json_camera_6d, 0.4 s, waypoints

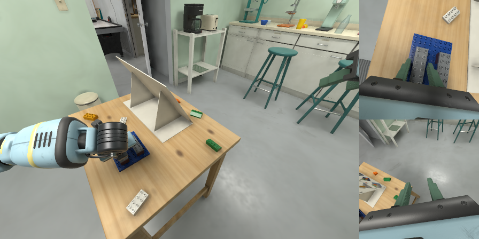R 358 -81 299, 17 3 98, 97 15 -18, 42. L -237 122 523, -33 35 88, 78 -41 46, 42. Base. Camera 479, 0 -74 -67
{"right": {"position": [0.358, -0.081, 0.299], "rotation": [0.154, -0.988, -0.001, 0.973, 0.152, -0.176], "gripper": 0.042}, "left": {"position": [-0.237, 0.122, 0.523], "rotation": [-0.527, -0.838, 0.143, 0.785, -0.415, 0.461], "gripper": 0.042}, "base": [0.000, 0.000, 0.000]}

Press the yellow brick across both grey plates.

{"right": {"position": [0.358, -0.081, 0.300], "rotation": [0.154, -0.988, 0.000, 0.973, 0.152, -0.176], "gripper": 0.042}, "left": {"position": [-0.245, 0.076, 0.520], "rotation": [-0.465, -0.869, 0.169, 0.837, -0.369, 0.404], "gripper": 0.042}, "base": [0.000, 0.000, 0.000]}
